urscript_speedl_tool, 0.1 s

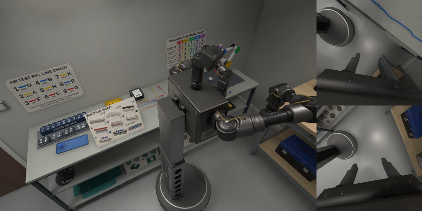R 665 990 811, 0 100 0, 100 0 8, 70. L 468 1126 1181, 0 100 0, 70 0 71, 53. Base. Camera 1248, -5 69 72, 100 7 0

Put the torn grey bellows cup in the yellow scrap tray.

speedl(in_tool([0.000, 0.000, 0.000, 0.00, 0.00, 0.00]), a=5) # right
rq_move(92) # right
speedl(in_tool([0.000, 0.000, 0.000, 0.00, 0.00, 0.00]), a=5) # left
rq_move(132) # left
set_base([-0.159, 0.000, -0.01])
